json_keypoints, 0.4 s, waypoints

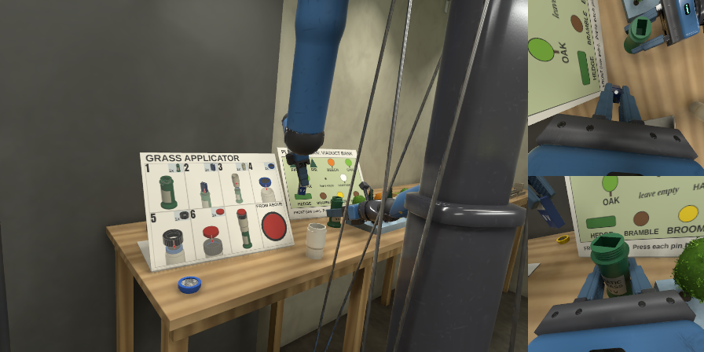R 487 -52 51, 83 46 -30, 48 -87 0, 43. L 511 72 159, 7 -30 -95, -100 3 -8, 16. Base. Camera -559 440 372, 96 -19 -18, -18 -98 7
{"right": {"points": [387.3, -106.8, 87.4, 471.9, -23.8, 50.7, 502.7, -79.3, 50.9]}, "left": {"points": [503.4, 107.9, 273.3, 493.3, 72.5, 157.6, 529.6, 71.5, 160.5]}, "base": [0.0, 0.0, 0.000]}

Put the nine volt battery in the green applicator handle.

{"right": {"points": [387.4, -106.8, 87.3, 474.3, -27.9, 50.4, 500.5, -75.2, 50.7]}, "left": {"points": [478.2, 34.7, 291.1, 470.4, -7.0, 178.4, 490.4, -6.0, 178.4]}, "base": [0.1, 0.1, 0.000]}
